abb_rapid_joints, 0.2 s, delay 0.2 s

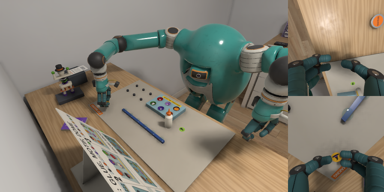R joints 105 57 -63 78 89 -97 2, 602 -204 33, -1 0 -100, 74 67 -1, 17, tips 0 -17 129, 12 17 130, -12 17 130. L joints 114 111 -75 119 -70 93 22, 395 389 118, 0 0 -100, 97 -25 0, 21, tips 0 20 129, 12 -19 131, -12 -19 130. Torso joints 382. Base. Camera 880 443 557, -51 -63 -59, -75 66 -5
T_ROB_R: MoveAbsJ [104.5,56.8,-63.2,77.7,89.1,-97.2,1.8], vmax, fine, tool0;
T_ROB_R: g_MoveTo 17.1;
T_ROB_R: Set_thumb [0.0,-17.3,128.7];
T_ROB_R: Set_index [11.5,17.0,130.4];
T_ROB_R: Set_middle [-11.5,17.0,130.1];
T_ROB_L: MoveAbsJ [114.4,110.8,-75.1,119.3,-70.0,92.9,21.5], vmax, fine, tool0;
T_ROB_L: g_MoveTo 21.5;
T_ROB_L: Set_thumb [0.0,19.8,129.1];
T_ROB_L: Set_index [11.5,-18.6,130.5];
T_ROB_L: Set_middle [-11.5,-18.8,130.4];
Set_torso [381.9];
Set_base [0.0,0.0,0.0];

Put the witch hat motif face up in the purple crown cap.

T_ROB_R: MoveAbsJ [107.0,55.0,-63.7,90.3,91.5,-98.3,11.9], vmax, fine, tool0;
T_ROB_R: g_MoveTo 14.9;
T_ROB_R: Set_thumb [0.0,-16.4,128.3];
T_ROB_R: Set_index [11.5,15.8,129.9];
T_ROB_R: Set_middle [-11.5,15.8,129.7];
T_ROB_L: MoveAbsJ [114.5,110.8,-75.1,119.3,-70.0,93.0,21.5], vmax, fine, tool0;
T_ROB_L: g_MoveTo 21.7;
T_ROB_L: Set_thumb [0.0,20.0,129.1];
T_ROB_L: Set_index [11.5,-18.2,130.4];
T_ROB_L: Set_middle [-11.5,-18.4,130.3];
